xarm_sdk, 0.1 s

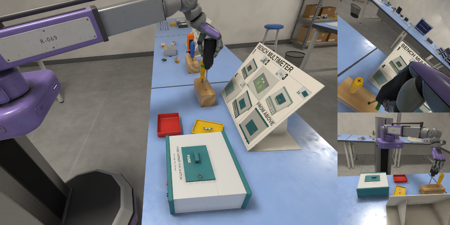R 809 117 255, -5 3 -100, 98 -17 -5, 36, tips 15 22 122, 20 72 123, 4 73 123, -13 68 120, -27 68 108. Camera 485 -587 517, 13 78 -61, 97 -22 -7
arm.set_servo_cartesian([809.3, 117.1, 254.7, -177.2, -1.1, 80.3])
arm.set_gripper_position(328)
arm.move_thumb(15.0, 21.8, 121.9)
arm.move_index(20.1, 72.4, 123.2)
arm.move_middle(3.7, 73.0, 122.9)
arm.move_ring(-13.5, 67.8, 119.5)
arm.move_little(-27.5, 67.7, 107.5)

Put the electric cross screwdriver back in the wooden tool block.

arm.set_servo_cartesian([809.6, 117.4, 252.0, -177.2, -1.1, 80.3])
arm.set_gripper_position(190)
arm.move_thumb(19.2, 60.8, 104.8)
arm.move_index(20.4, 47.3, 116.4)
arm.move_middle(4.3, 61.0, 119.0)
arm.move_ring(-12.5, 63.5, 118.3)
arm.move_little(-27.5, 67.6, 107.5)
